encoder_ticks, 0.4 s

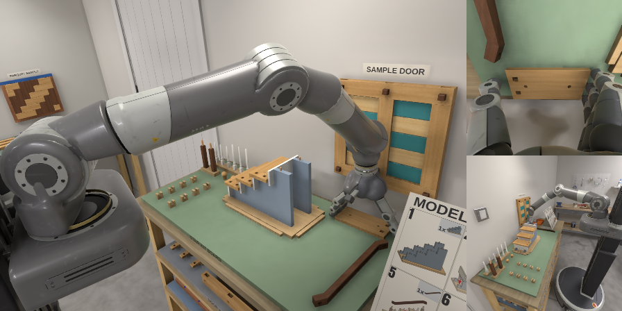R joints 18 75 27 61 -47 52 -101, 788 -45 42, 12 3 -99, -16 99 1, 152, tips 0 -96 174, 30 95 175, 0 94 176, -30 95 176. Torso joints 880. Base. Camera 93 -557 647, 43 81 -41, 86 -50 -11
2253,2896,2355,2740,1510,2639,902,152,0,-96,174,30,95,175,0,94,176,-30,95,176,880,0,0,2048

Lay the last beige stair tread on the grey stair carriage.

2250,2895,2353,2742,1509,2637,907,152,0,-96,174,30,95,176,0,95,176,-30,94,176,880,0,0,2048
